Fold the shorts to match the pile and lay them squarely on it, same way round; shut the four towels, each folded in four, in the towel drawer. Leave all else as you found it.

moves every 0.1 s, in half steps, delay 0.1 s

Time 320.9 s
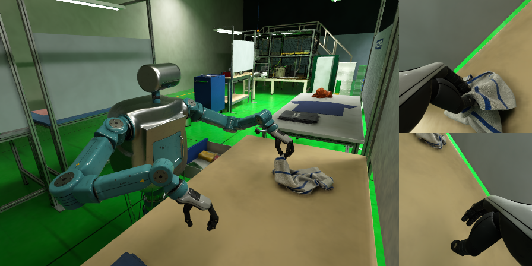C520 R495635390500600500599500489047t515516624i521578625m504578625e400599390 L603630498510599492420513558000t515462624i522447626m504446623e546612576

L494452501495504494500
L491446500495504494500
L486438498494506492500
L483430497493506490500
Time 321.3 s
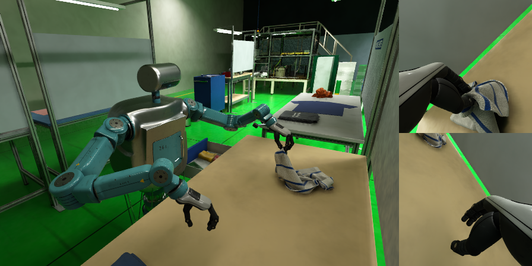C520 R495635390500600500599500489047t515516624i521578625m504578625e400599390 L601620498515598488422519560000t515461624i522446626m504446623e547610577

L480420494490508489500
L476416491490508487500
L473416488490508487500m501509496e510474502
L472416487488510488500
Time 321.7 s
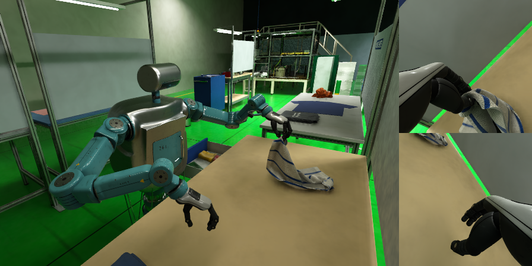C520 R495635390499600500599500489047t515516624i521578625m504578625e400599390 L597603496523595481428530563000t515461624i522446626m504446623e548606578

L466418483488510488500
L461422478488510488500i496529485
L459426473489510490500
L455426470487510491500
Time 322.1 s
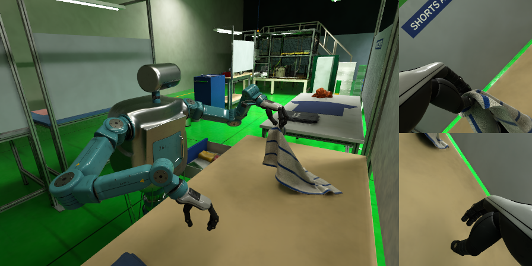C520 R495635390499600500599500489047t515516624i521578625m504578625e400599390 L590586492529591471436541564000t515461624i522446626m504446623e550601576

L454428468486510489500t505464481
L454430466488510488500
L454434466488510488500
L453434465488510488500
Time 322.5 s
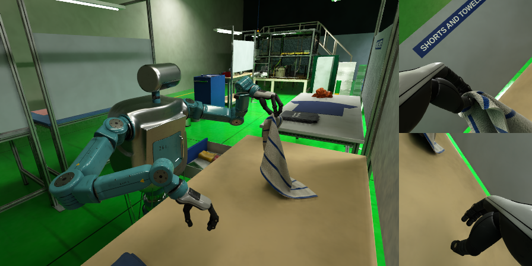C520 R495635390499600500599501489047t515516624i521578625m504578625e400599390 L580570484534585461444552564000t515461624i522446626m504446624e553597569

L453434465487512491500
L452434463487514491500
L454436462487514491500
L454436462485512492500
